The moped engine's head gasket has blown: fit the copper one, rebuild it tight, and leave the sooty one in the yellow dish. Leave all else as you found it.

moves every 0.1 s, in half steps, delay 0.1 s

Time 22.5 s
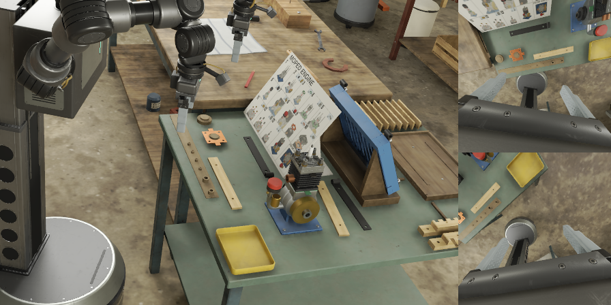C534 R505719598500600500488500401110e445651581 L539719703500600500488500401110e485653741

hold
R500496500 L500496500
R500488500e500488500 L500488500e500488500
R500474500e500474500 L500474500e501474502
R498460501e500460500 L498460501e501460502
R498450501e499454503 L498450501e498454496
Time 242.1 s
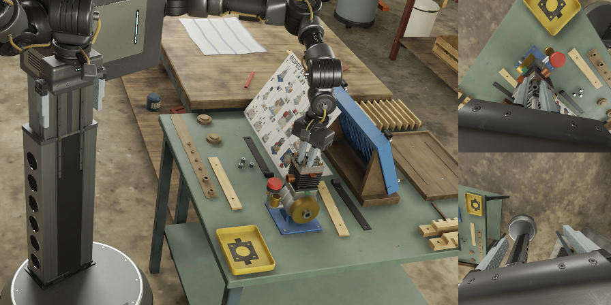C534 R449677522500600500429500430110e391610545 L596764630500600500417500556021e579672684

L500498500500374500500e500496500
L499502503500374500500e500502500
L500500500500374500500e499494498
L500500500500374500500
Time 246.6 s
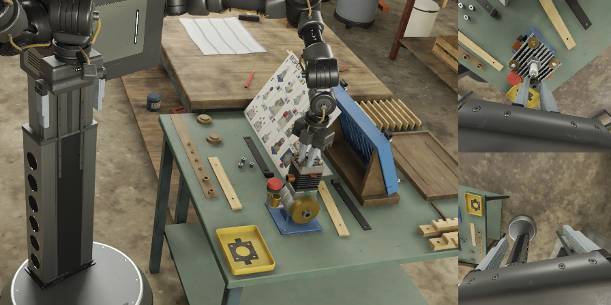C534 R449677522500600500429500430110e391610545 L596764630500600500575500434020e578665682

hold
L500486500
L498468501
L498440501
L495424507500496500506
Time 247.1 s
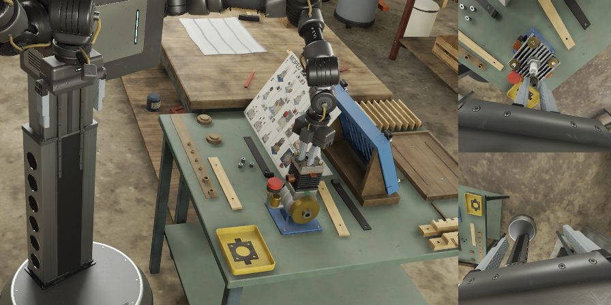C534 R449677522500600500429500430110e391610545 L596761630500600500575500434020e578664682

L488426524500482500500
L477446548500466500500
L467472573500446500500
L460496590501432502500
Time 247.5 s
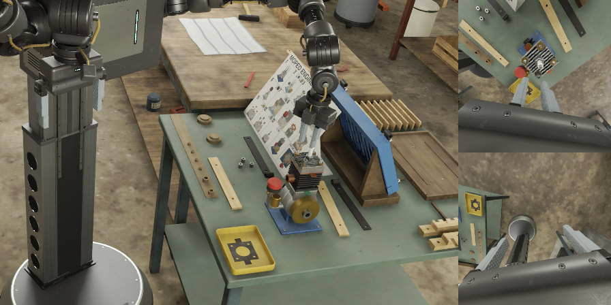C534 R448678521500600500429500430110e391610545 L593747634501600500582500442026e578656690

L459520595501426502500
L457538592500424500500
L460558581500424500500
L463572573500422500500
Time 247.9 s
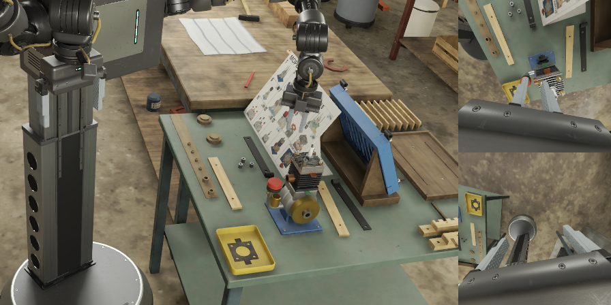C534 R449677522500600500429500430110e391610545 L585750652500600500599500488026e579660709

L466580569501422502500
L466582571501422502500
L468584570500422500500
L468584570500422500500e490542555
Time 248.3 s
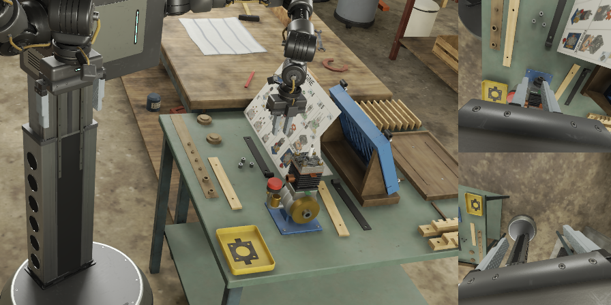C534 R449677522500600500429500430110e391610545 L578765667500600500591500541026e579671722

L466584569500422500500
L467584568500424500500
L466584566500424500500e481554555
L469584567500424500500
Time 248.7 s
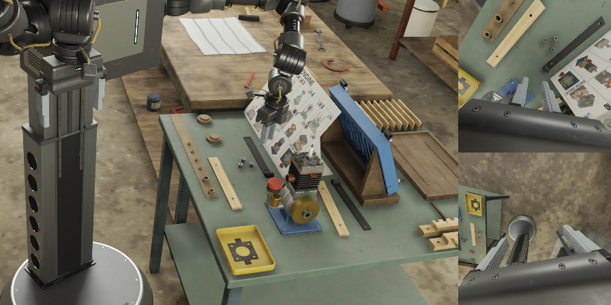C534 R449677522500600500429500430110e391610545 L572782681500600500558500582026e576680731

L467582568500422500500
L467582568499424498500
L468580566499426498500
L472572559500434500500
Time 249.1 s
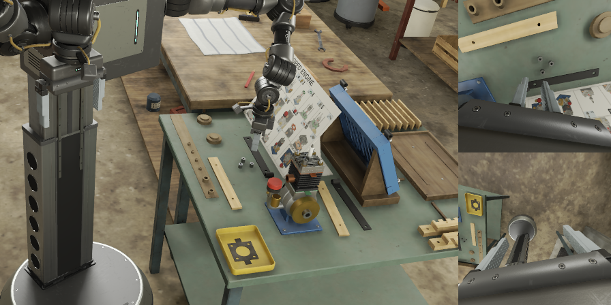C534 R449677522500600500429500430110e391610545 L565799694500600500507500600026e572689740

L478554545498450501500
L488534529498468501500
L494516514500484500500
L497506504500494500500
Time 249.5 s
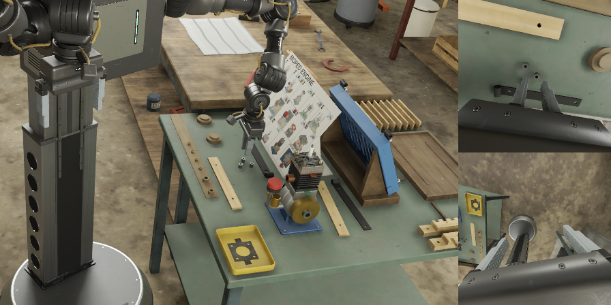C534 R449677522500600500429500430110e391610545 L561811704500600500471500596026e569694745

hold
hold
L500498500
L500506500
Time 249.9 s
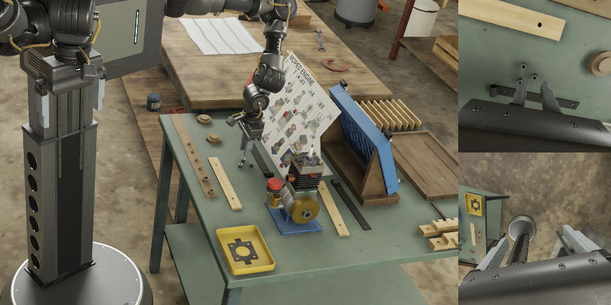C534 R449677522500600500429500430110e391610545 L561812705500600500468500595026e569695745

L500518500
L497534499
L497542499
L500540500
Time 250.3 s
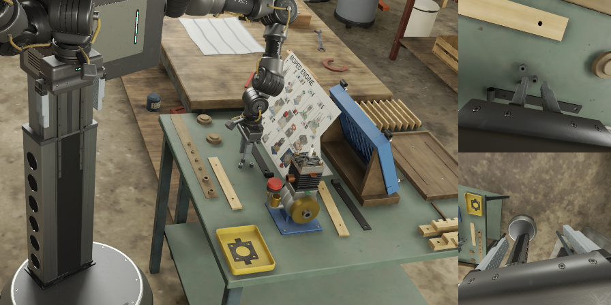C534 R449677522500600500429500430110e391610545 L560816705500600500469500595026e570697743

L500530500
L500516500
L498506501
hold
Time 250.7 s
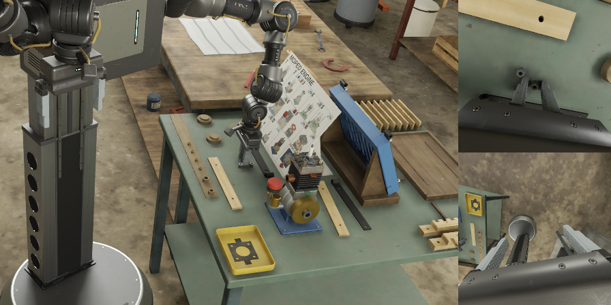C534 R449677522500600500429500430110e391610545 L561822705500600500469500595026e570701740

hold
L500500500500500500474
hold
hold
hold
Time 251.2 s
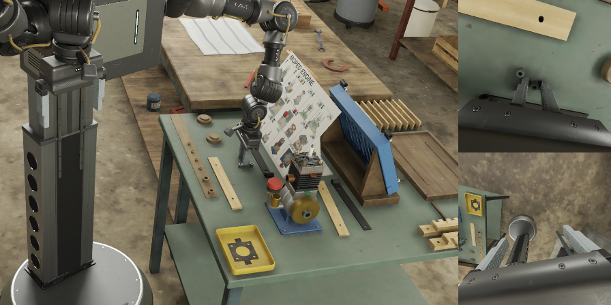C534 R449677522500600500429500430110e391610545 L560822705500600500469500595018e570701740

hold
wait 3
L501488497500494500500
L504472494500484500500
L511446486500464500500
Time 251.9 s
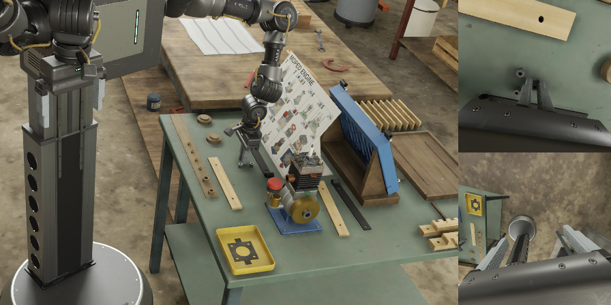C534 R449677522500600500429500430110e391610545 L561820704500600500466500594012e570699741

L519422475500446500500
L527406464500430500500
L534398456502422499500
L538396451503418501500
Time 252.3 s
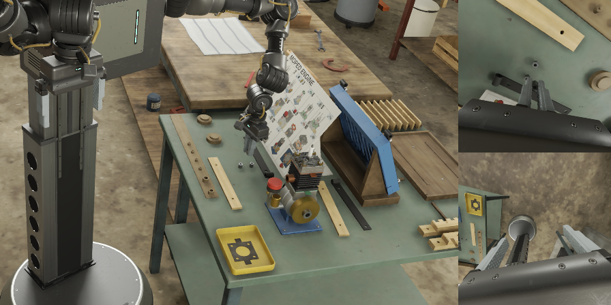C534 R449677522500600500429500430110e391610545 L564807700500600499438501578012e570694744

L539396449501416502500
L540402446501416502500
L544408442500416500500
L551420432502416499500e526470446
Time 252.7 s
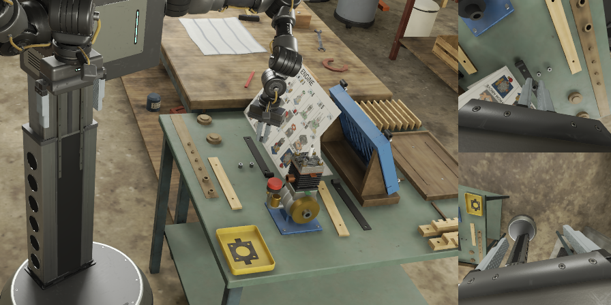C534 R449677522500600500429500430110e391610545 L571787690500600499405500532012e571687743

L558432424503418501500
L564438414501416502500
Re500500500 L564444414500416500500e526458415
L566444413500416500500e524436410
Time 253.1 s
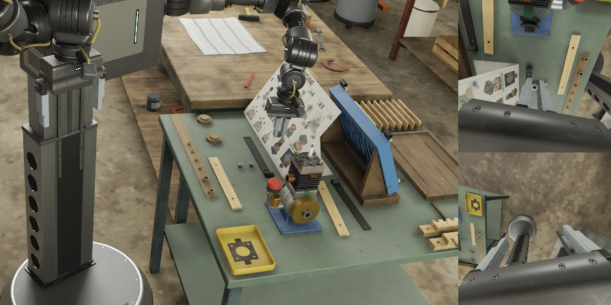C534 R449677522500600500429500430110e391610545 L582772675500600500403500476012e576682731

L567442415501418497500e517432401
L565444415499416498500e510442405
L561448417500418500500
L551468432500426500500
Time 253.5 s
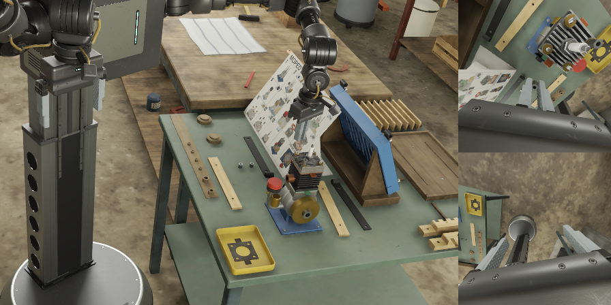C534 R449677522500600500429500430110e391610545 L595761658500600500432500426012e580670712

L538490447500438500500
L522510473499460498500
L510516488499478498500
L502512499
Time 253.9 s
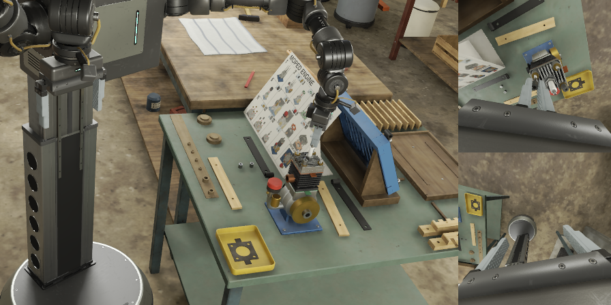C534 R449678521500600500429500430110e391610545 L604757647500600500469500405012e580669699

L500504500500498500500
L500500500
hold
hold
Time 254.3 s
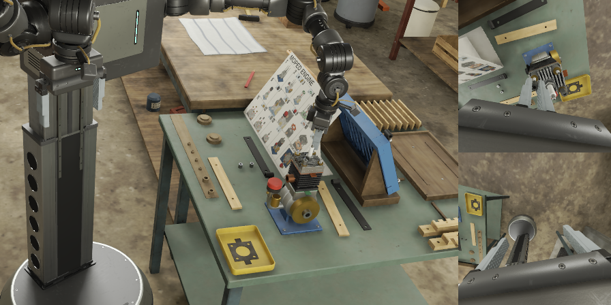C534 R449677522500600500429500430110e391610545 L604759646500600500473500404012e581670699

L501504502
L501508502
L501514502
L500516500
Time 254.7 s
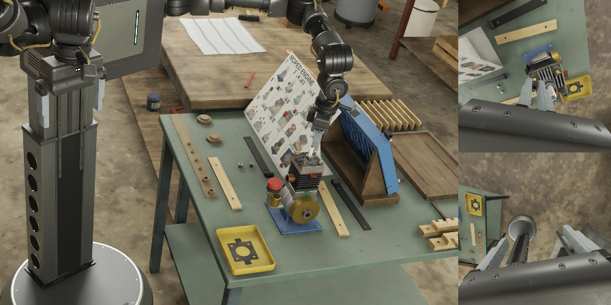C534 R449677522500600500429500430110e391610545 L604760647500600500473500404012e581670699

L498516501
L498512501
L500506500
hold
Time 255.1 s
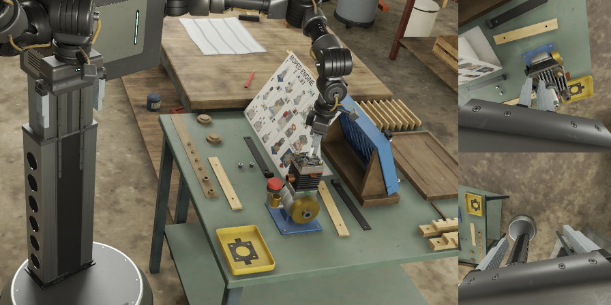C534 R449677522500600500429500430110e391610545 L604763646500600500473500404012e581672698

hold
hold
L500502500500548500500e499490494
L500502500500596500500
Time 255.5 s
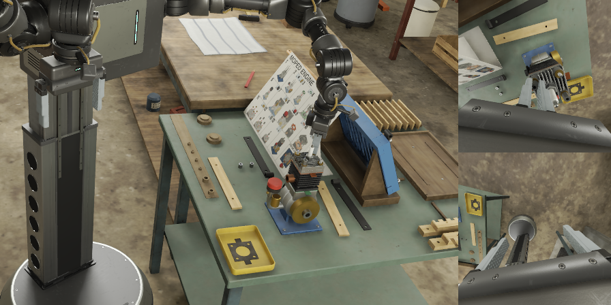C534 R449677522500600500429500430110e391610545 L604763646500600500473500404012e581672698

L500502500500624500500
L500502500500626500500e497480490
L501502502500626500500
L501502502500626500500e499492498
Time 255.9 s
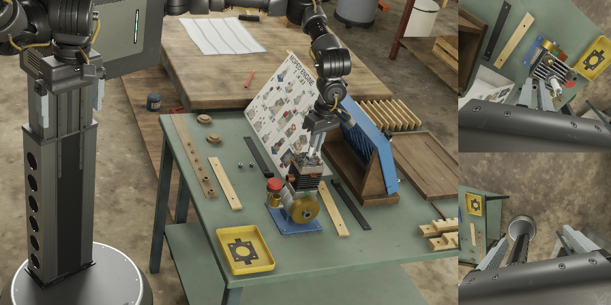C534 R448677522500600500429500430110e391610545 L604763646500600500415500447012e580669697

L501502502500626500500
L501502502500626500500e500500500
L501502502500626500500
L501502502500628500500e501506502
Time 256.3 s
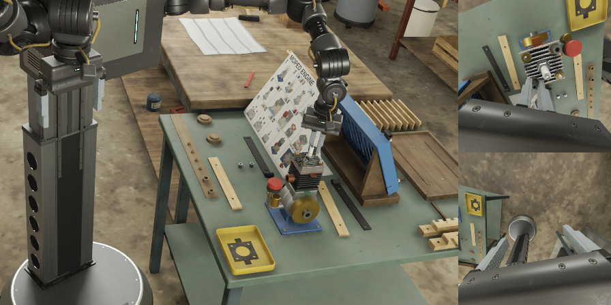C534 R448677522500600500429500430110e391610545 L604763646500600500405500531012e580667696

L501502502500626500500
L503502501500626500500e501504502
L503502501500626500500
L503502501500626500500e501506502
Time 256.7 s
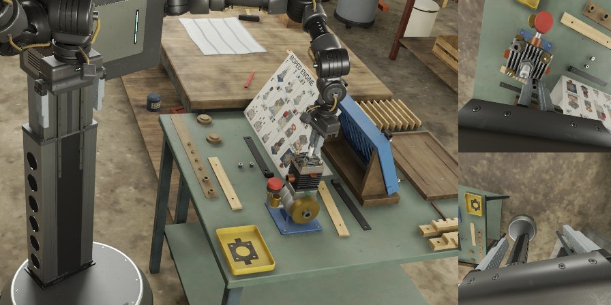C534 R448677522500600500429500430110e391610545 L604763646500600500463500593012e580667696

L503502501500626500500
L503502501500626500500e500502500
L503502501500626500500
L502502499500626500500e501506502
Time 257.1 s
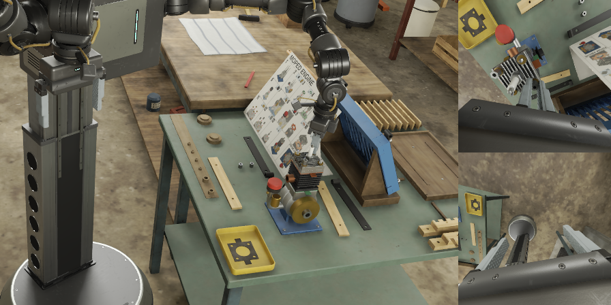C534 R448677522500600500429500430110e391610545 L604763647500600500547500588012e580667696

L502502499500626500500
L502502499498626501500
L502502499498626501500e499496498
L502502499500626500500e501508502
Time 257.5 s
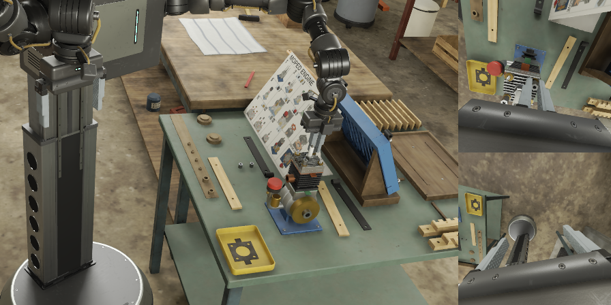C534 R449677522500600500429500430110e391610545 L604763647500600500598500521012e580667696

L502502499500626500500
L502502499500620500510
L500502500500580500509
L500502500500534500500
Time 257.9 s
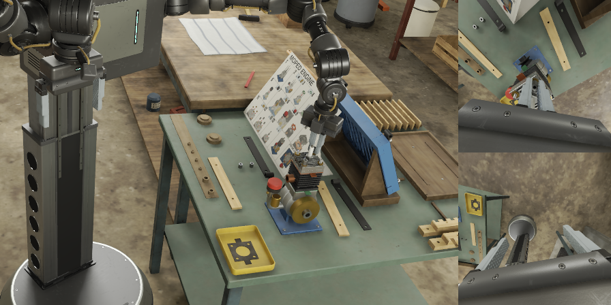C534 R448677522500600500429500430110e391610545 L604763647500600500575500433019e580666696

hold
L500498500500492500500
L500498500500452500500
L500500500500406500500
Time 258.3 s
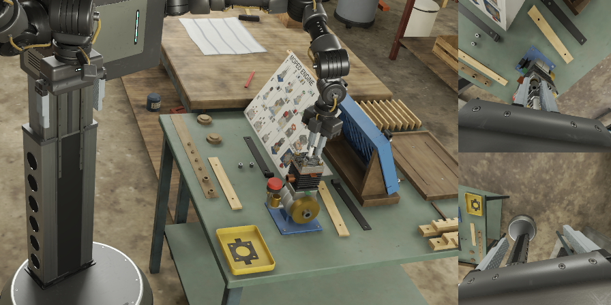C534 R449677522500600500429500430110e391610545 L604763647500600500573500432021e580667696

L499500498500380500500
L500500500500374500500
L500500500500374500500
L498500501500374500500
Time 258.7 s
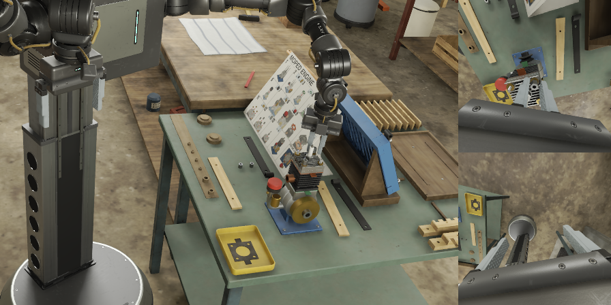C534 R449677522500600500429500430110e391610545 L604763646500600500600500495021e581670697

L500498500500374500500e501510502
L500498500500372500500e500500500
L500500500500374500500
L497500499500374500500e499496498
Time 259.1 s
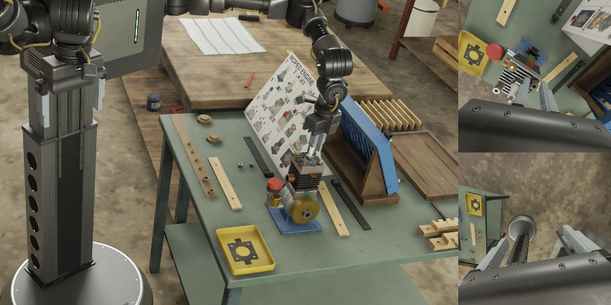C534 R449677522500600500429500430110e391609545 L604763647500600500568500573021e581672698

L500500500500374500500
L500498500500374500500e499492498
L499500503500374500500
L500498500500374500500e500498500
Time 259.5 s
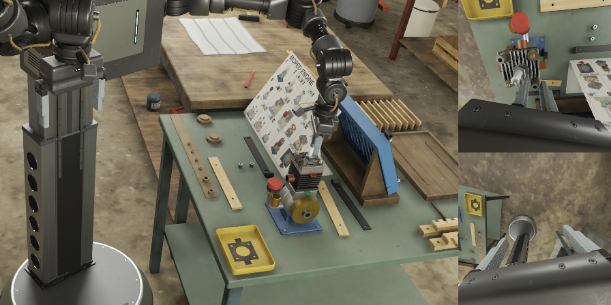C534 R449677522500600500429500430110e391610545 L604763646500600500488500599021e581672698

L500500500500372500500e500498500
L500500500500374500500
L498500501501374502500e500498500
L500500500501374502500
